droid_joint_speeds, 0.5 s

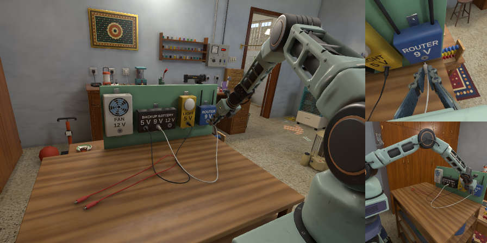R joints 30 60 4 70 52 20 -75, 769 -282 125, 67 1 -74, 2 -100 1, 12. Torso joints 442. Base. Camera -43 327 470, 84 -43 -33, -44 -90 6

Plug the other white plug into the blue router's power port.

[-0.07, 0.09, -0.09, -0.20, -0.05, 0.09, 0.13, 1.00, 0.000, 0.000, 0.000, 0.000]
